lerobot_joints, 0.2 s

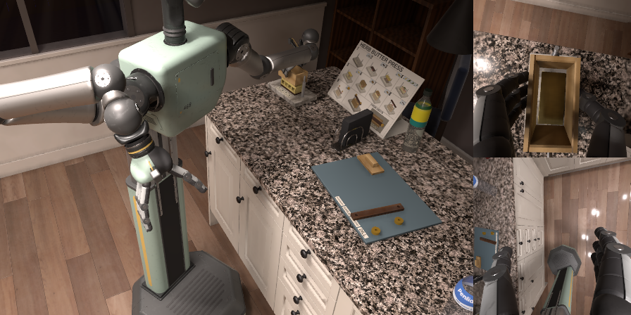R joints 40 114 -5 139 -75 26 -104, 379 -384 451, 43 8 -90, -38 -89 -26, 126, tips 0 -75 145, 23 74 147, 0 74 147, -23 74 147. L joints -16 46 66 57 57 -96 121, -25 870 131, -43 17 -89, 37 93 0, 69, tips 0 46 145, 23 -41 147, 0 -41 147, -23 -41 147. Torso joints 922. Base. Camera 922 -891 1187, -45 63 -63, 81 59 1
{"right_j1.pos": 39.6, "right_j2.pos": 114.1, "right_j3.pos": -4.9, "right_j4.pos": 138.7, "right_j5.pos": -74.6, "right_j6.pos": 26.1, "right_j7.pos": -104.1, "right_grip.pos": 100, "right_thumb_x.pos": 0.0, "right_thumb_y.pos": -75.3, "right_thumb_z.pos": 145.1, "right_index_x.pos": 23.0, "right_index_y.pos": 73.7, "right_index_z.pos": 146.7, "right_middle_x.pos": 0.0, "right_middle_y.pos": 73.7, "right_middle_z.pos": 146.7, "right_ring_x.pos": -23.0, "right_ring_y.pos": 73.7, "right_ring_z.pos": 146.7, "left_j1.pos": -16.2, "left_j2.pos": 45.5, "left_j3.pos": 65.8, "left_j4.pos": 57.0, "left_j5.pos": 57.3, "left_j6.pos": -95.8, "left_j7.pos": 121.3, "left_grip.pos": 55, "left_thumb_x.pos": 0.0, "left_thumb_y.pos": 45.5, "left_thumb_z.pos": 144.8, "left_index_x.pos": 23.0, "left_index_y.pos": -41.3, "left_index_z.pos": 146.6, "left_middle_x.pos": 0.0, "left_middle_y.pos": -41.2, "left_middle_z.pos": 146.7, "left_ring_x.pos": -23.0, "left_ring_y.pos": -41.1, "left_ring_z.pos": 146.6, "t1.pos": 922.3, "forward.pos": 0.0, "left.pos": 0.0, "turn_left.pos": 0.0}

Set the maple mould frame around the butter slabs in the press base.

{"right_j1.pos": 39.6, "right_j2.pos": 114.1, "right_j3.pos": -4.9, "right_j4.pos": 138.7, "right_j5.pos": -74.6, "right_j6.pos": 26.1, "right_j7.pos": -104.1, "right_grip.pos": 100, "right_thumb_x.pos": 0.0, "right_thumb_y.pos": -75.3, "right_thumb_z.pos": 145.1, "right_index_x.pos": 23.0, "right_index_y.pos": 73.6, "right_index_z.pos": 146.8, "right_middle_x.pos": 0.0, "right_middle_y.pos": 73.6, "right_middle_z.pos": 146.8, "right_ring_x.pos": -23.0, "right_ring_y.pos": 73.6, "right_ring_z.pos": 146.8, "left_j1.pos": -15.8, "left_j2.pos": 45.0, "left_j3.pos": 64.9, "left_j4.pos": 57.5, "left_j5.pos": 57.8, "left_j6.pos": -95.3, "left_j7.pos": 121.7, "left_grip.pos": 43, "left_thumb_x.pos": 0.0, "left_thumb_y.pos": 30.0, "left_thumb_z.pos": 143.0, "left_index_x.pos": 23.0, "left_index_y.pos": -31.7, "left_index_z.pos": 145.7, "left_middle_x.pos": 0.0, "left_middle_y.pos": -32.5, "left_middle_z.pos": 145.5, "left_ring_x.pos": -23.0, "left_ring_y.pos": -31.4, "left_ring_z.pos": 145.7, "t1.pos": 922.4, "forward.pos": -0.1, "left.pos": 0.1, "turn_left.pos": 0.0}
